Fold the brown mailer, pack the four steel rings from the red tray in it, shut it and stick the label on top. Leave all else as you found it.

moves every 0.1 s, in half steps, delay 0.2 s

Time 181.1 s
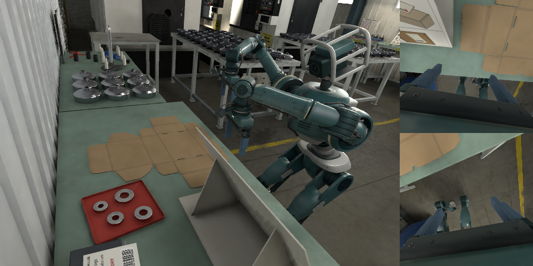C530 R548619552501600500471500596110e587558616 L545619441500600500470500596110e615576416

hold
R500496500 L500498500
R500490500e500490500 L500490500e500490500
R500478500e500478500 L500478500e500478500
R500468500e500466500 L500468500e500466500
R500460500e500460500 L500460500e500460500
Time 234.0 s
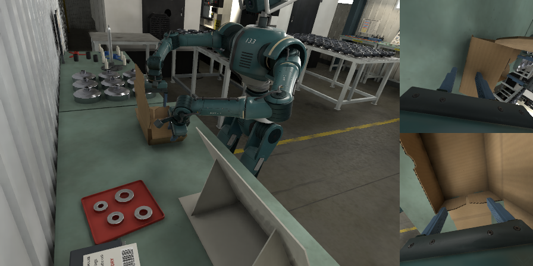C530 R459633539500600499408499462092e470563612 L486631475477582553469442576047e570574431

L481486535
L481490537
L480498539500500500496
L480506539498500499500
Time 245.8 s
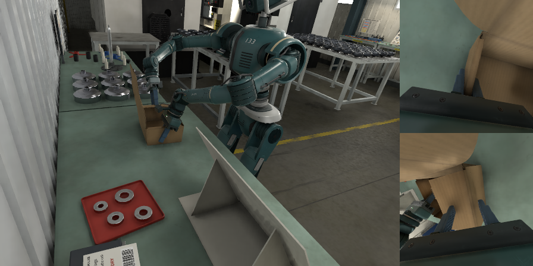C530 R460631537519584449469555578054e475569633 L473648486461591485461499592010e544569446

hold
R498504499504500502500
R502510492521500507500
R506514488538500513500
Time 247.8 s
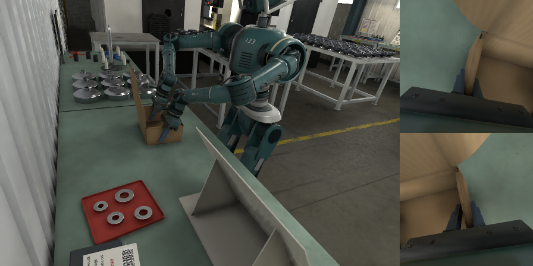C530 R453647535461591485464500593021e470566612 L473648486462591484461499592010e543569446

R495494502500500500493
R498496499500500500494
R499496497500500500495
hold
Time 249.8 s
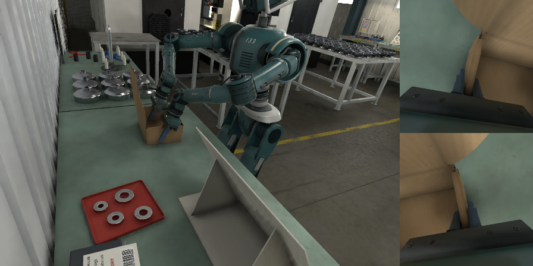C530 R452649537459591489463494593012e470566611 L472648486462591484461500592010e543569446

R499538497509504505508
hold
hold
hold
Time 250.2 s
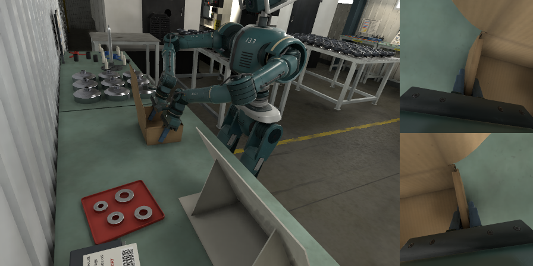C530 R452649537459591490463493592013e470566610 L472648486462591484461500592010e543569446

R500536496509504505500
R500534496507504504490 L500516500499502502490
R500520496497504501500 L500508496499506502500
R499504497488504496532 L497500492497506501534
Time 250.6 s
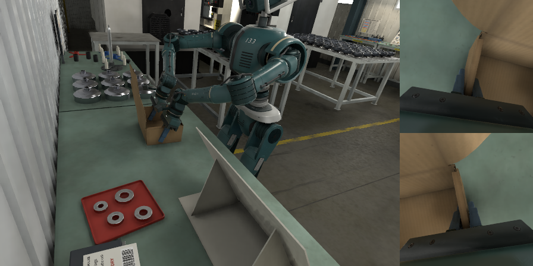C530 R452649537459591490463493593013e470566610 L472648486462591484461500592010e543569446

R499494502496502500500e499492511 L494492495497506501500e498486499
R499488502499502502500 L498488495
R501492503
L500498500
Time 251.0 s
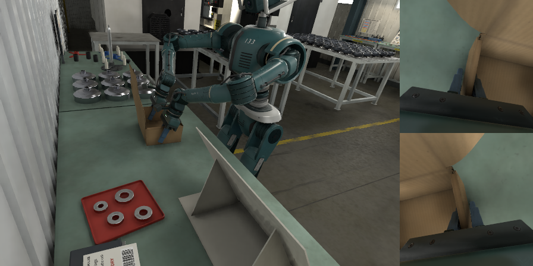C530 R452647536461591484464501593022e470566614 L472647485461591485464500593023e544568446

hold
hold
hold
hold
hold
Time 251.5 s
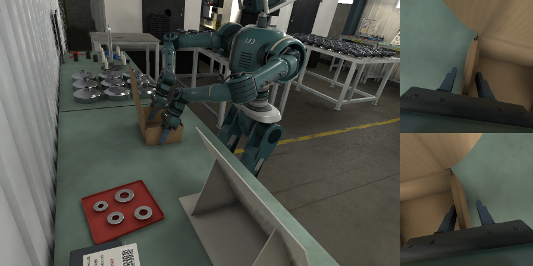C530 R452647537460591485465500594044e470565614 L472646485460591485465500594044e544567445

hold
R502502501
hold
L501502498
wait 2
R496502500 L496502498
R492504498500500500460 L492504498500500500460
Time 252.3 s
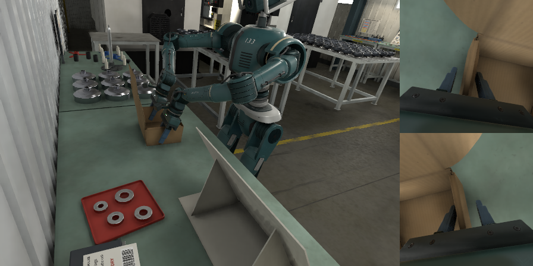C530 R452647537460591485465500594044e470565614 L472646485460591485465500594044e544567445

R493502496500500500460 L492502498500500500460
R498502499500500500460 L496502498500500500460
R499500502
R499500502
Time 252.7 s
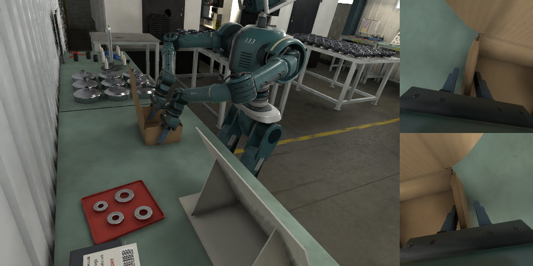C530 R451647536461591485465500593037e470565613 L471647485460591485465500594037e544567446

hold
hold
hold
R498500504500500500500
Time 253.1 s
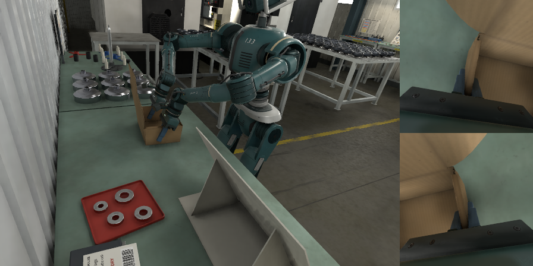C530 R452647536461591485464500593009e470565613 L471647485460591485465500594008e543567446

R498498504 L500496496
R498496504 L500494496
R498496504
L502498496
hold
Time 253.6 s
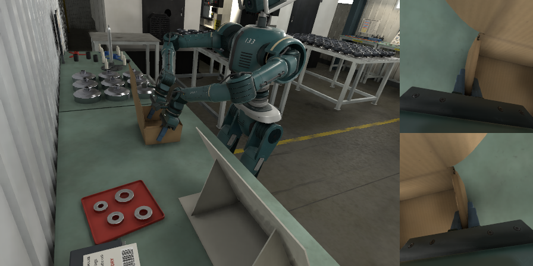C530 R451647536461591485464500593008e470565613 L471646485461591485465501594008e543567446

hold
R498508504500500500508 L499508497502500501508
R499518502 L500518500
R500524500 L500524500
R500530500500500500508 L500528500500500500508
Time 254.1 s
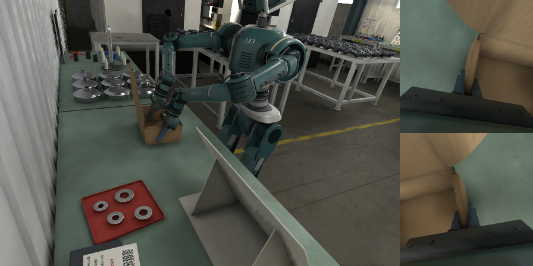C530 R451647536460591485464500593009e470565613 L471647485461591485465500594009e543567446

R500538500503500499500 L500536500496500498500
R502542501506500501500 L500542500495500497508
R502542501510500503500 L500542500491500495500
R500540500515500506500 L500540500485500494500
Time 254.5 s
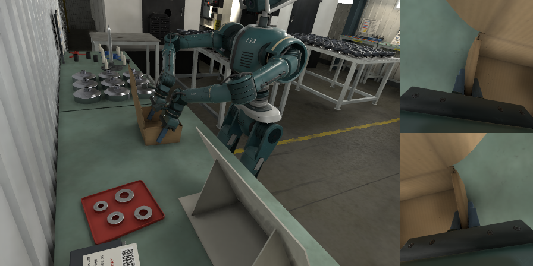C530 R451648536460590485464499593009e470566612 L471648485460590484465500594009e543568447

R500540500517502507508 L500538500483498493508
R500540500517504507508 L500538500483496493508
R501540498515504506508 L499538502485496494508
R501540498512504504508e501510464 L499538502487496495508
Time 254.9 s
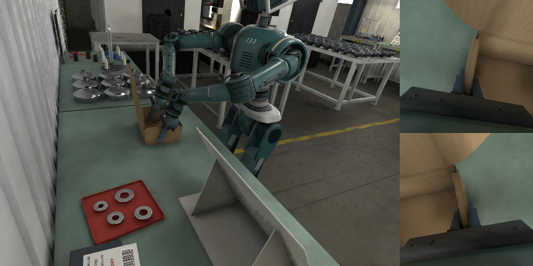C530 R451648536459590488463495593011e470567610 L471648485462591482466504594011e542569448

R501540498510504503508e501508469 L499538502488496496508
Re502516474 L498538504490496497508
R501540498510504503508
L498538504492496498508
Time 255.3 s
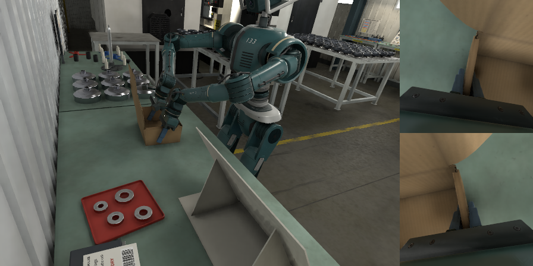C530 R451648536458590490463493593012e470566609 L471648485463590479466507594013e541569448

hold
hold
R502538496507502504508
hold
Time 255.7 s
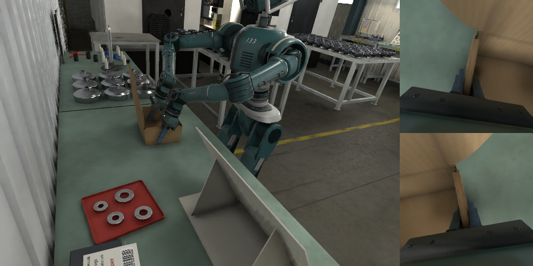C530 R451648536458590491463492593013e470566609 L471648485463590479465508594013e541569449

L498538504492498498500
R502538496507504504510
R501526498500504500507
R500504496486502497514 L498538504492498498508
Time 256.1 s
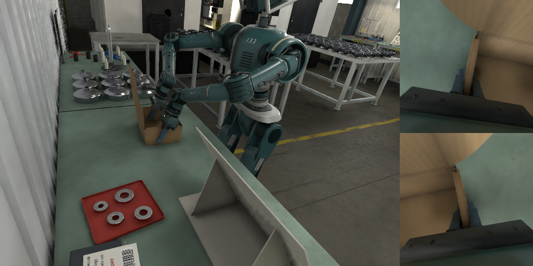C530 R451649536458591491463492593017e470566609 L471648485463590479466508594013e541569449

R499492497485502499500
R498488499493502501527
R499488493
R503492490503502499519 L500536500492498498508
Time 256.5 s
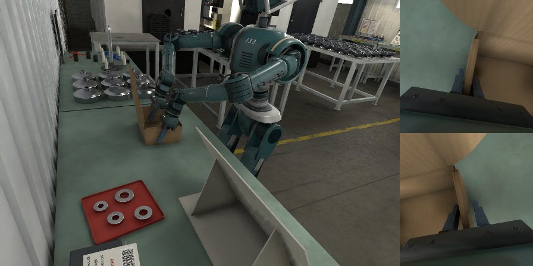C530 R452647536462591485464501593036e470566613 L471648485463590479466508594014e541569449

R511490488506500488500
R517484489511500474500
R521472495512500468500e496472482
R522460500511500465500
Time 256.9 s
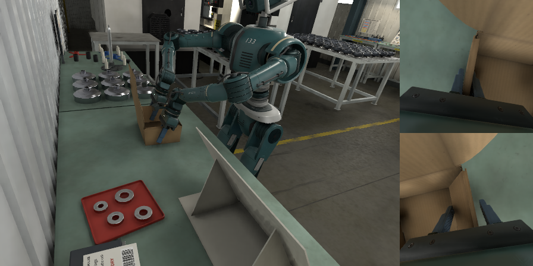C530 R454645535465593487464500593060e470565611 L471648485463591478466508594014e540569449

R516448508512500464500
R512440515515500463500
R502432522509500473500
R493426526
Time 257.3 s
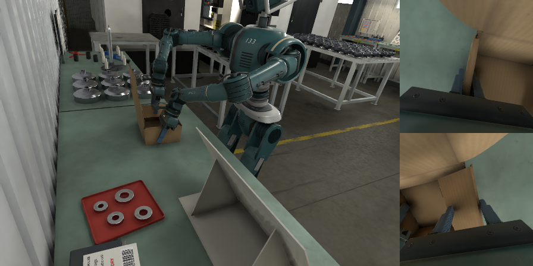C530 R459636535488599495465500594060e469559609 L471648485463591478466509594014e540569449

R488428528502500496500e503458529
R489430521501498498540
R493446510500474500500
R496468503502442501500
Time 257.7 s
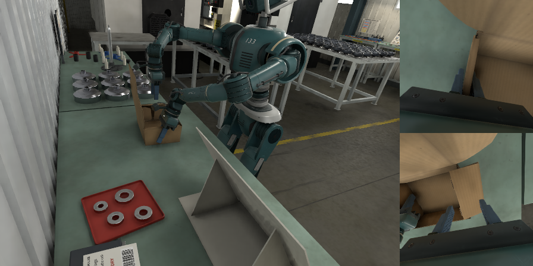C530 R459620540500600500465500594060e469552614 L471648485464591478466509594014e540569449

R499490497503422499500
R501502494501416498500
R501512494500414500500e499500493
R498518495502414501500 Le486510518
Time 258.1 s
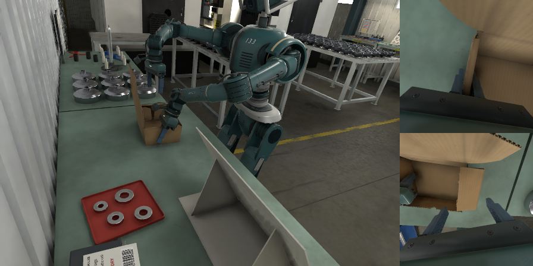C530 R458611541500600500434500575088e470548616 L471649485464591478466509594014e540569449

R497522494502416501500
R497524494500416500500 L500534500494498499500
R498524495500414500500
R496522495500416500500
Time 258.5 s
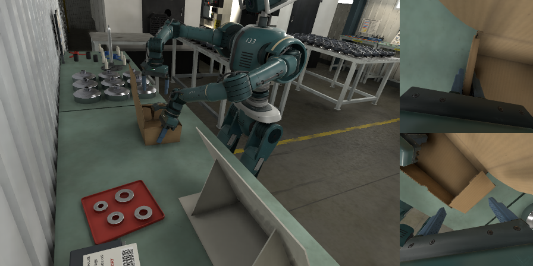C530 R459613540500600500402499522100e469549614 L471649485464591478466509593014e540568449

R497518496500440500500
hold
R496504498500496500500
hold
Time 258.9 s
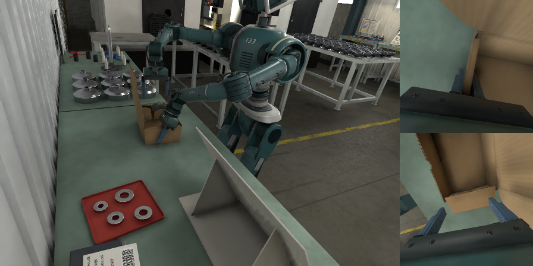C530 R460617540500600500406500465100e469552614 L471649485464591478465509593014e540568449

hold
hold
R494504499 L500534500
R490504497
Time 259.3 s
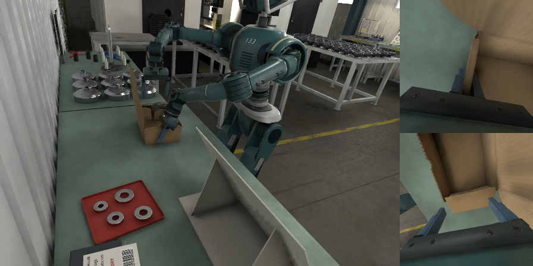C530 R460617540499600500407499464100e469552614 L471649485464591478465509593014e540568449

hold
hold
hold
R498522465
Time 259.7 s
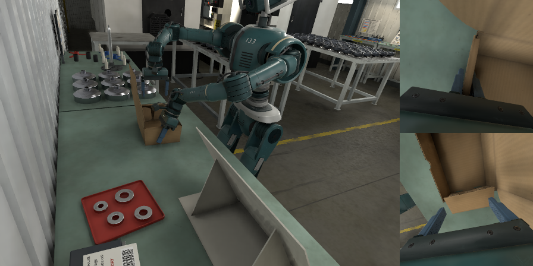C530 R459618539499600500407499465100e469552613 L471649485464591478465509593014e540568449

R501540437e496514435
R502554445
R500556475
R497548496
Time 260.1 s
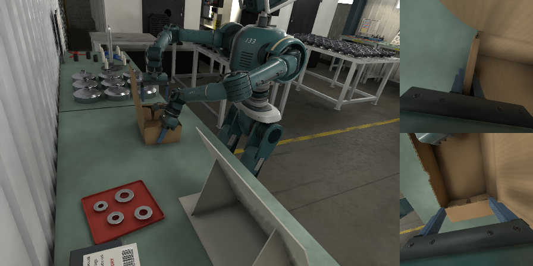C530 R460623531500600500407500464100e469554607 L471649485464591478465509593014e540568449

R491530509
R485514524
R482506538
R481504540
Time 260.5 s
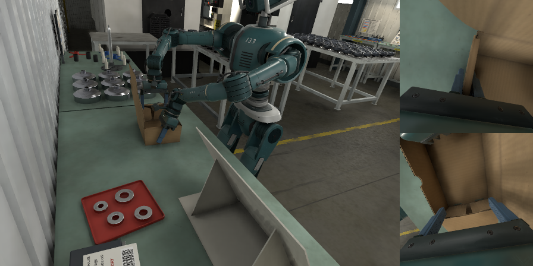C530 R459631531500600500406499465100e469558604 L471649485464591478465509593014e540568449

R484508530
R490520515
R495532504
R496532500
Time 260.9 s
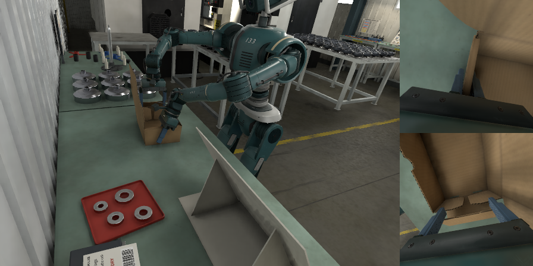C530 R457631538499600499406499465100e469559611 L471649485464591478465509593014e540568449

R496536500 L499532502496498500500
R497536501502500501500 L493522501501498503500
R497536501502500501491 L487510502509500505500
L486502502511500506500
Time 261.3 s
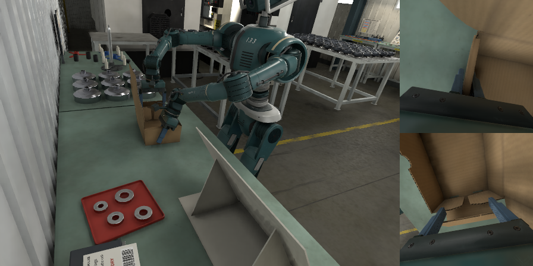C530 R456633539500600499407500464099e469560611 L471649485464591479465508593014e540568450

R499538502500500500486 L487496500508502506500
R501536503 L491498500504500505497
L496502500502500501500
R498534504
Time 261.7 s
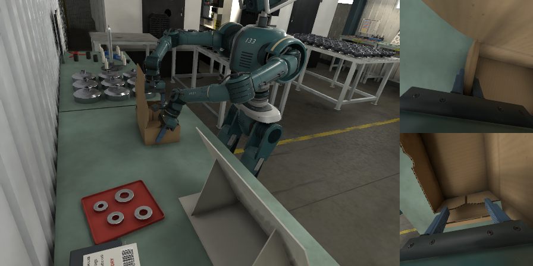C530 R457633538500600499407500464082e469560611 L469648485460591485465500594012e542568447

hold
hold
L496514500500500500497
L496524498
L496532498498500499500
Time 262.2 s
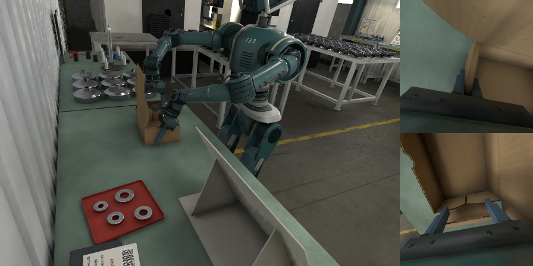C530 R457633538500600499407500464082e469560611 L469648485460591485465500594009e542568447

L496540498495500497500
L496542498489500494500
L496544498486500493500
L496544498481500493500
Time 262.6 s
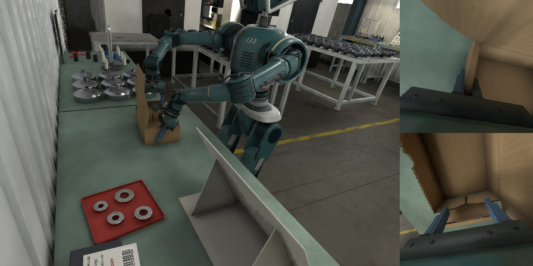C530 R457633538500600499407500464082e469560610 L469648485460590484465501594009e542568448

L496544500480498492508
hold
L496544500484496492508
L496542503488496494508
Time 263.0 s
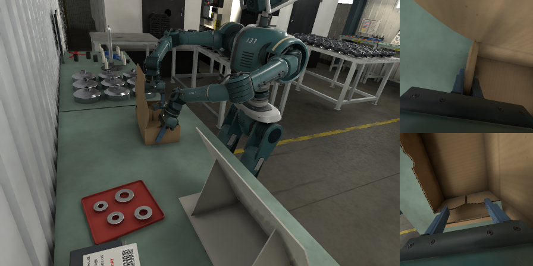C530 R457633538500600500407500464082e469560610 L469648485461590480466507594013e541568449

hold
L495538504491496495508
hold
L495538504
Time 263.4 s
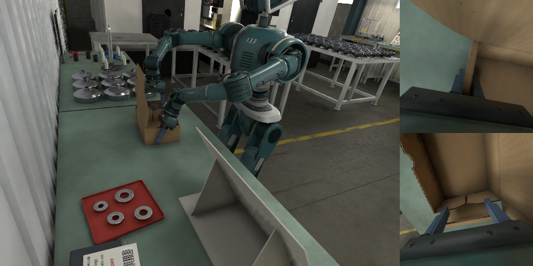C530 R457633538500600499407500464082e469560610 L469648484463590478466509594015e540569450

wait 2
L495520504506498501490
L495504504517498507521e520498479
Re500506496 L494492503514500507500
L496488498
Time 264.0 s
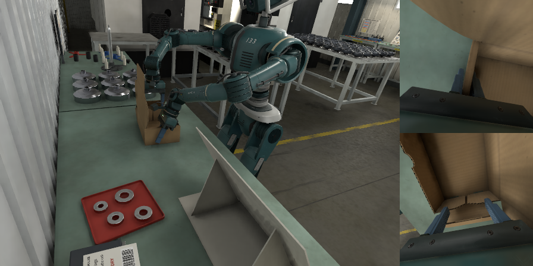C530 R457633538500600499407500464082e469560611 L469648484463590478466509594014e540569449

hold
L496500498
hold
hold
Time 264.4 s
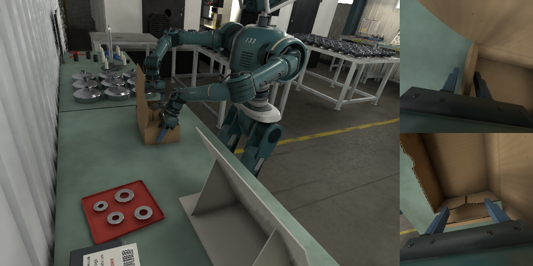C530 R457633538501600499407500464082e469559611 L469646485460591486465499594036e542567447

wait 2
L495504497
L494506499
L494506499
hold
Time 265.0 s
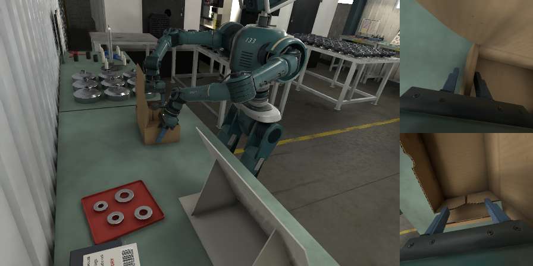C530 R457633538501600499407500464082e469559610 L469646485460590485465500594036e542567447

hold
hold
R496524503502500501504
R496516503502500501510
R497508501
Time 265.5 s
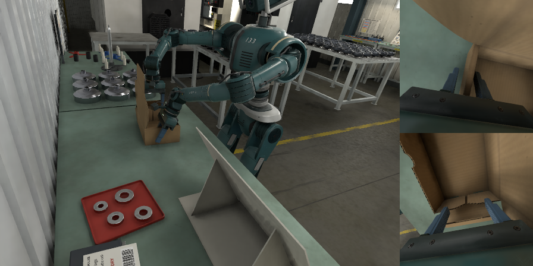C530 R457633538501600499407500464082e469559610 L469646485460590485465500594036e542567447

R499502502
R499494502
R500486500
R501488498
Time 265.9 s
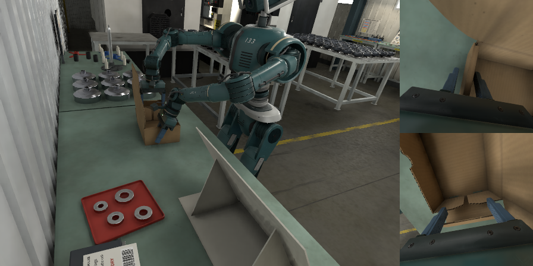C530 R456633538500600500407500464092e469559611 L468647485460591485465500594036e542567447

hold
hold
hold
hold
R503500499
